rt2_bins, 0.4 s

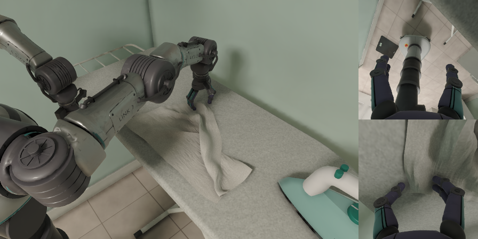R 469 -270 890, 0 1 -100, -70 71 1, 42, tips 0 -27 96, 8 27 96, -8 27 96. L 223 -29 927, 0 0 -100, 0 -100 0, 83, tips 0 50 96, 8 -49 97, -8 -49 97. Camera -152 -463 1404, 69 30 -66, 35 -94 -6

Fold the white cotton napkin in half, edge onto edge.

0 128 128 128 128 128 128 195 128 132 128 128 127 128 128 127 128 128 128 128 128 128 128 0 128 128 128 128 128 128 128 128 128
